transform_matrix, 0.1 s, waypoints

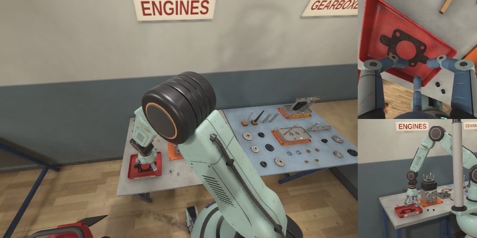R 323 329 48, 1 4 -100, -2 -100 -4, 42, tips 0 -29 133, 25 14 133, -25 14 132. Base. Head -8 50. Camera 47 199 744, 64 -9 -77, -14 -99 0
matrix: 1.000 -0.019 0.008 0.323 -0.019 -0.999 0.042 0.329 0.008 -0.042 -0.999 0.048; gripper: 0.042; thumb: 0.000 -0.029 0.133; index: 0.025 0.014 0.133; middle: -0.025 0.014 0.132
base: 0.000 0.000 0.000
head: -0.140 0.871

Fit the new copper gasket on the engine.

matrix: 1.000 -0.028 -0.001 0.330 -0.028 -0.999 0.043 0.307 -0.003 -0.043 -0.999 0.138; index: 0.025 0.015 0.133
head: -0.136 0.863
